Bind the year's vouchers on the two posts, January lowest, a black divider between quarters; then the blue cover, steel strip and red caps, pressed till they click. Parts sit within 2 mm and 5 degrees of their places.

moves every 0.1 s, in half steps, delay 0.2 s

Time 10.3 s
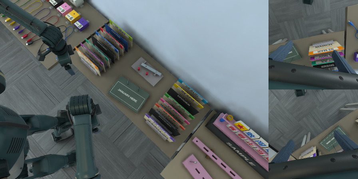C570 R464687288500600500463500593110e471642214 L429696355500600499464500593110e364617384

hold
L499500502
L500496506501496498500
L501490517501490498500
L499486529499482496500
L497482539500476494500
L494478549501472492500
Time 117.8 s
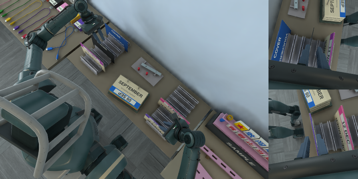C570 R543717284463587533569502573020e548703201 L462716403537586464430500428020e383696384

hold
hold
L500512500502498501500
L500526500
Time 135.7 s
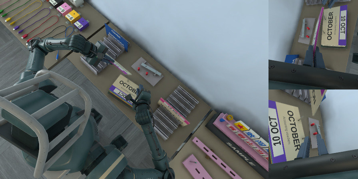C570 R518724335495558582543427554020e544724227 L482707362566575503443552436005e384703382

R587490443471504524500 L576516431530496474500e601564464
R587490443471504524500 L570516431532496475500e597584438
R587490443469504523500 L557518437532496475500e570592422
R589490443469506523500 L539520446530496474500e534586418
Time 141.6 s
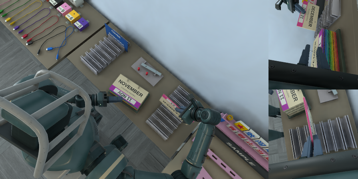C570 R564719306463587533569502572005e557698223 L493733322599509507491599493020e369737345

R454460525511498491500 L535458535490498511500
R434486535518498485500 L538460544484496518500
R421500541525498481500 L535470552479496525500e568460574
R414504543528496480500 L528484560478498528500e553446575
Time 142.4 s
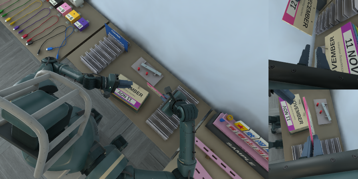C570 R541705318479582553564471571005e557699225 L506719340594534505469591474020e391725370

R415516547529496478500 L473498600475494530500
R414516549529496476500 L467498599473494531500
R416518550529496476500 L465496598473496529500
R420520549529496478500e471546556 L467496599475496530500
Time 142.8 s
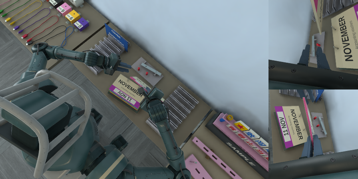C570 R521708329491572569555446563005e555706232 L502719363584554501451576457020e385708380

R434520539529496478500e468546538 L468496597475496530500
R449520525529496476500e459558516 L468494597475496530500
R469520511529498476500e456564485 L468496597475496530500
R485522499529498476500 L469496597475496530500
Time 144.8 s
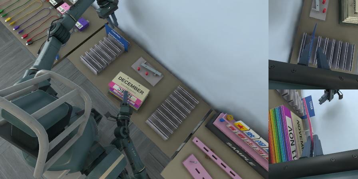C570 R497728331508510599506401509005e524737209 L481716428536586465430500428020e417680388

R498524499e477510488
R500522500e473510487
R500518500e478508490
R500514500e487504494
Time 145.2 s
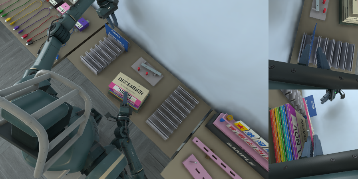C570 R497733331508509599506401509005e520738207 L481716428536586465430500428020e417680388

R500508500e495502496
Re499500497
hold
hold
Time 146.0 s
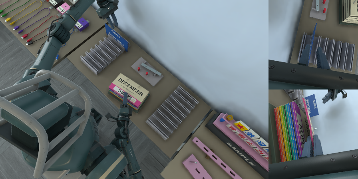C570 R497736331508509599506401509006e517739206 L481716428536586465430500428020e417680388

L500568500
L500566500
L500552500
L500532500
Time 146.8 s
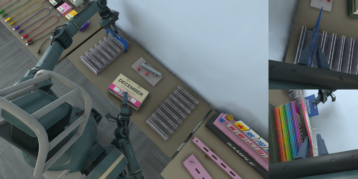C570 R497736331508509599506401509020e517739206 L481737428536586465430500428020e417690386

hold
L500500500
hold
hold
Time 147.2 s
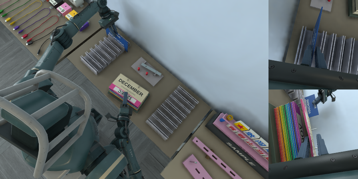C570 R497736331508509599506401509020e517739206 L481737428536586465430500428007e417690386

hold
R493500489500498500500
R484500478500494500500 L500498500
R476500465500492500500e483492463 L500482500
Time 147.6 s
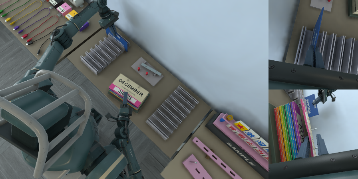C570 R497736331507509599506401509020e517739206 L481737428536586465430500428003e417690386

R471500461500492500500e471492454 L500460500
R472500470e473496468 L500430500
R479500487500498500500 L500406500
R483490501 L503398499
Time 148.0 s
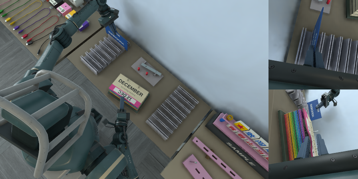C570 R491736324502509600506401509020e514738199 L481731428536586465430500428003e416688387

R488476511497500503500 L504400493
R495470521489504507500 L510420476503498499500e477470505
R499470529482506509500 L513444460506498494500e453496509
R504478531479506512500 L514476446512498489500
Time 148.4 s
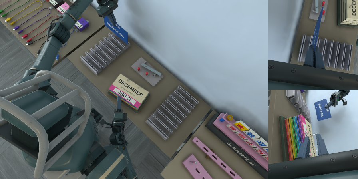C570 R488733324502511599507401511020e513738199 L482709427537587466431501428003e417679388

R513488532479506512500 L515496436515498486500
R518494534477506511500 L516504427518498485500
R530496537474508514500 L520504416522498480500
R544498538469508517500e539492585 L523508406527498477500
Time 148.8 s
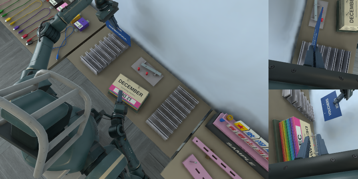C570 R490729331505527596516405526020e520741214 L485705414544586475433514427003e404682389

R565498532468508519500e555474573 L525510401529498476500
R587494523468510519500e562460553 L527512400530498474500
R602490511469510517500 L527514400528498473500
R603490501469508517500 L527516400527498475500
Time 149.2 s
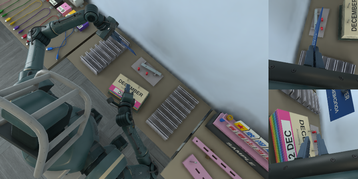C570 R501728339506548587530416545020e528739231 L490706394558581494439539431003e390689387

R599490489468508519500 L529518400529498476500
R595488481468510519500 L531518401529498476500
R592488478469510517500 L529518400530498474500
R590490476469508517500 L528518404530498474500e561578476
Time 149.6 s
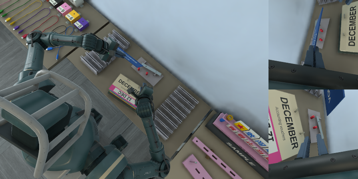C570 R524726338504568573543433561020e540728237 L496710372572568512449564442003e387694386

R592490476469508517500e540444507 L529518402530496474500e574614455
R592492478469510517500e539442511 L526518405528496473500e570628429
R592492478469510517500 L518520415530494474500e548624413
R589492479468510519500 L510524432532494475500e517608406
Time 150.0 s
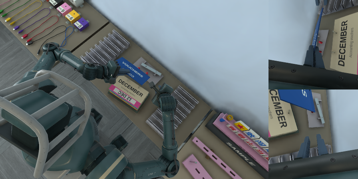C570 R544724334498584555554455571020e548718239 L502714351583550526464583457003e399711381

R575494483469508517500 L498530451530496474500e472588413
R557496487469508517500 L487538468529496476500e437570418
R533496490472508516500e510456539 L481542475526496479500e426552420
R515496494474508514500e511454531 L477538473523498482500e426538425
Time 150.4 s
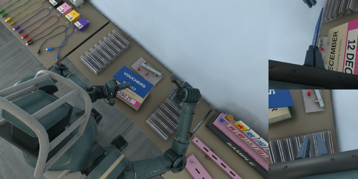C570 R561723330489594534564481575020e553707245 L503720337589527537482595475003e402734362

R508496496480508510500e508464522 L475526475514500490500e441526438
R505496497487504506500 L477512480506500496500
R503498499495502503500 L489502488
hold
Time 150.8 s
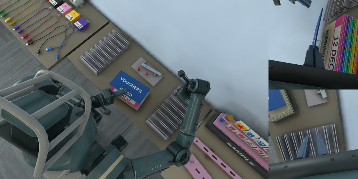C570 R565721328481597518569500573020e555698252 L498727332590512541492599488003e388743346

hold
L499502502
L499508502
L500514500502500501500
L500520500
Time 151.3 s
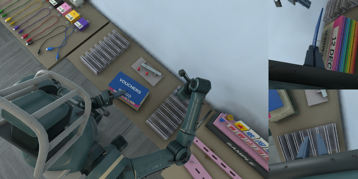C570 R565721328481597516569501572020e555697253 L498727331590511541493599488003e386744344

L500524500e486504485
L500522500e484506478
L500518500e487504481
L500510500e493502489
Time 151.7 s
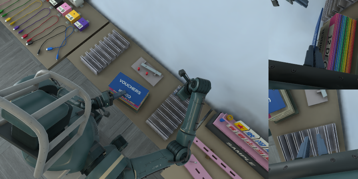C570 R565721328481597516569501572020e555698253 L498732331590511541493599489003e384744343

hold
hold
R494504511500498500516e503488503 L500500500500500500517
R485510527501496503500e502484507
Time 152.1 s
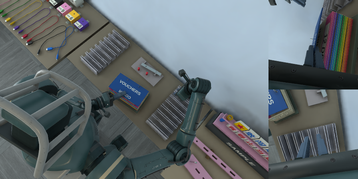C570 R565721328481597516569501572020e555698253 L498734331590511541493599489003e382745340

R473520548503494503500e493494527
R464528568503492505500
R456534582504490506500
R454534586506490506500
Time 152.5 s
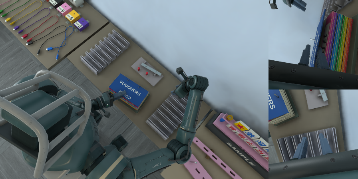C570 R562724334479596517567501574036e555696256 L498734331590511541493599489020e382745340

R452536585504490506500
R454534586505490504500
R454534586507490504500
R455534584506490506500
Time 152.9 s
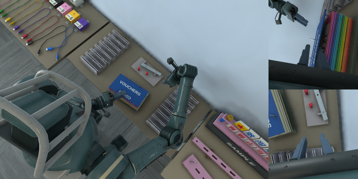C570 R552731352473595518561503579036e548696271 L498734331590511542493599489020e382745340

R462530569504490506500
R471522556503494503500
R477518549504496501500
R480514540504496501500
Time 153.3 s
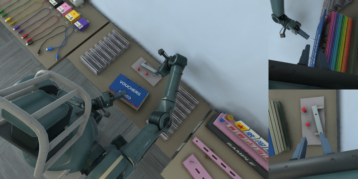C570 R542738369467593519555502584036e536693288 L498734331590511542493599489020e382745340

R487510521502496501500e429436554
R494506506e449454533
hold
hold
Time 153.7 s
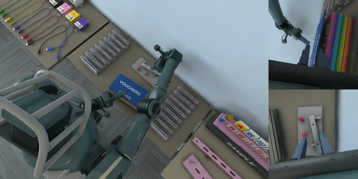C570 R538741377466592520552501586036e522682300 L498734331590511542493599489020e382745340

hold
hold
L496500494500508500500e484496499
L490502486499518502500e467490497
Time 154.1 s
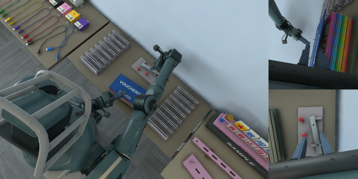C570 R538742377466592519551501586036e519680302 L498734331590511541493599489020e382745340

L482502477499528502500e453482503
L480500470500534500500e447474512
L482500466500536500500e453472520
L486498466500534500500e469474523
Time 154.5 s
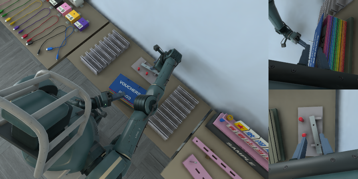C570 R538742377466592519552501586036e520681301 L496734328595512530491599490020e376743340

L496496475500522500500e488486517
L507488485498510499500e506498508
L515474494e523506512
L519462500e535506520
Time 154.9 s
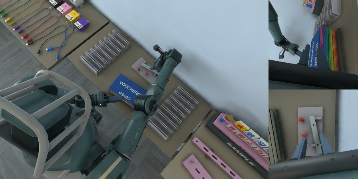C570 R538742377466592519552501586036e520681301 L493734321599512508489599492020e369738344

L524460510499500502500e544502532
L529464520496498505500e552498539
L532478532491496514500
L530490542486494523500
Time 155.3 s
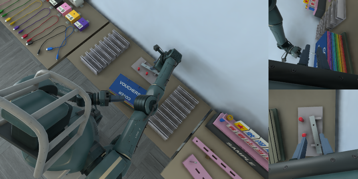C570 R538742377466592519552501586036e520681301 L497727321599512507488599491020e376739348

L526496555484492528500
L519500568481490532500
L507502585480490533500e526446568
L495500602480490533500e503430573
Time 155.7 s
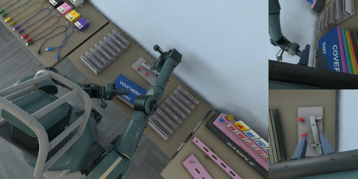C570 R538742377466592519552501586036e520681301 L503723330596528509474595482020e389736358

L481498606481490532500e487426565
L472496602479492531500
L467496599478492533500
L465496598478490533500
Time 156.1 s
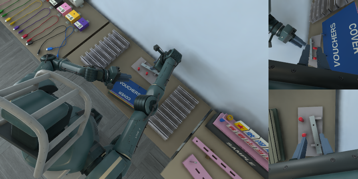C570 R538742377466592519552501586036e520681301 L502724351585551510455582466020e391722373

L463496597480490533500
L462496599481492532500
L464496600479492531500
L465496598478490533500
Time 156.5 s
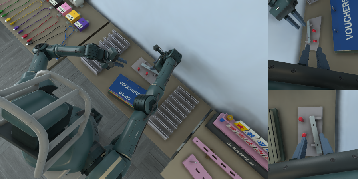C570 R538742377466592519552501586036e520681301 L495723373570571506440563451020e387709380

L467496599480490533500
L469496593481492532500e538462519
L475498574481492532500e544456519
L482496553481490532500
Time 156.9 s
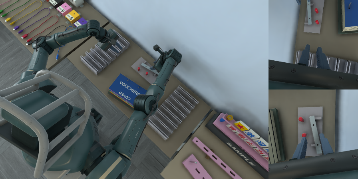C570 R538742377466592519552501586036e520681301 L487721395550586498431539439020e391702384

L490496530483490532500
L493498515483492530500
L495498509489494521500
L496498507493496515500
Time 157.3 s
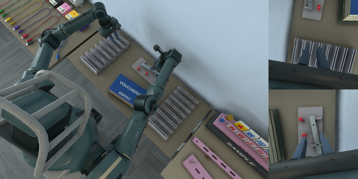C570 R538742377466592519552501586036e520681301 L483721407529595487429512431020e401694387

L498498506
L499500502499498502500
L500500500
hold
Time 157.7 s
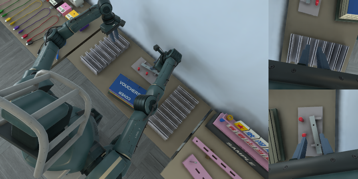C570 R538742377466592519552501586036e520681301 L482720408518596481430499428020e408691387

hold
hold
L499500497 B501500500
hold
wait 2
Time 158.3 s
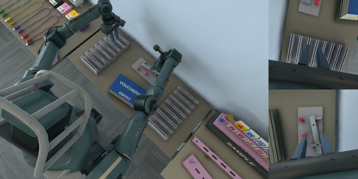C570 R538742377466592519552501586036e520681301 L482720408519596481431500428020e408692387

R498498499499500497500e526528486
R496496494494500492500
R491496484491502484500
R481494481488502479500
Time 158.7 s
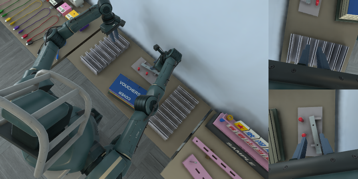C570 R538741377466592519551501586036e522683300 L482720408519596481431499428020e408692388

R477492480487502477500
R481490481486500478500
R488492485489500484500
R490494492493500489500
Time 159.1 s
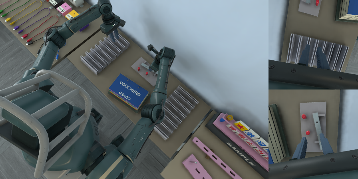C570 R534740373481597511553501585036e529692294 L482720408519596481431499428020e408692388

R495498496
hold
hold
hold
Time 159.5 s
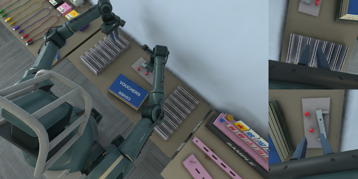C570 R532739371490599506553500585036e529693293 L482720408519596481431499428020e408692388

B504501500
B515503500
B525505500
B528505500
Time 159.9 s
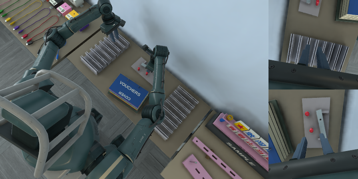C570 R533739371489599506553500585036e529693294 L482720409519596482431500428020e408692388

B518503500
hold
hold
hold
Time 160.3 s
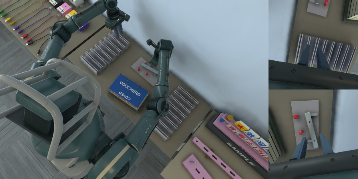C570 R539740380489599506553501585036e535693302 L488721418518596481431499428020e414692396

hold
hold
hold
R495506496499498497500
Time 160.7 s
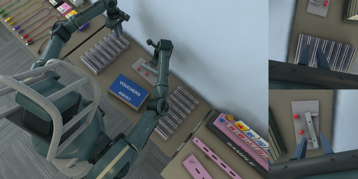C570 R538739380489599506553501585036e535693302 L488720417519596481431499428020e414692396

R494516494495498496500
R496528494
R498540499498498499500
R500548500
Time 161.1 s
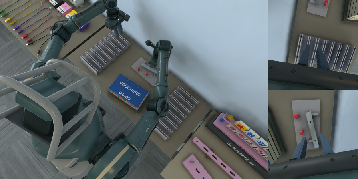C570 R537741379491599504552501585036e534694302 L488720417519596481431499428020e414692396

R500550500
R500548500
R500544500
R500532500
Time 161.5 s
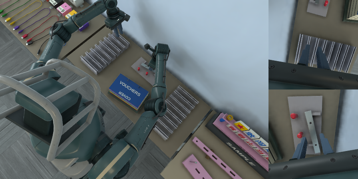C570 R537750379491600503551502586036e532697302 L488720417519596481431499428020e414692396

R500518500
R500508500
hold
hold
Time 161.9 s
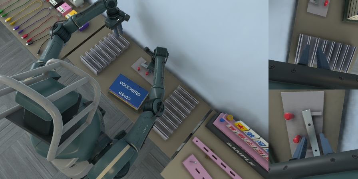C570 R537757379491600504551502586036e531700302 L488720417519596481431499428020e414692396

R500500500500500500464
hold
hold
hold
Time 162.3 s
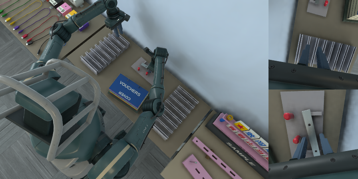C570 R537758379491600504551502586030e531700302 L488720417519596481431499428020e414692396

hold
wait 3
R500488500 L500500500502504501500
R500472500 L500500500504510501500
R500448500 L498500499508520503500
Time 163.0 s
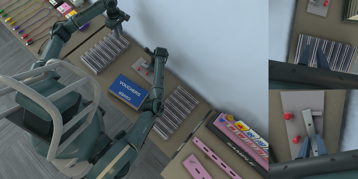C570 R537758379491600503551502586018e531700302 L488720417519596481431499428020e414692396

R498428499 L497500501509528505500
R492418493 L497500501511532506500
R483420482500502500500e528482484 L497500501511532506500e506482502
R469432466e534498474 L497500501513534506500
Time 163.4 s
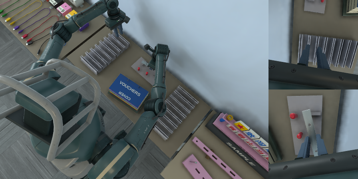C570 R537747379491600504551501586018e533697302 L487720417514598484422501438020e415691396

R456452454500502500500e532516468 L497498503513534506500e503480503
R450476447e527526465 L499500502511534506500
R447492444497504501500e529516463 L499500504511534504500
R445500444497504501500e534502463 L499500504511532504500
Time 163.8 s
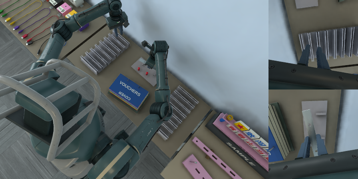C570 R531733372492600505553500585018e540697297 L487720417506599490408502460020e416687397

R445502444499504502500e529504465 L497500503511528506500
R446502446e525500470 L497500501509522505500
R451504450499502502500e518500477 L500500500506514502500
R464502463497502501500e511502485 L499500502502506501500
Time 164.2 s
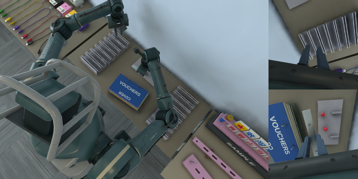C570 R520732360492600505555500584018e546699289 L486720418501600498401501483020e417685397

R476502477
R489500490
R495500496500500500500
hold
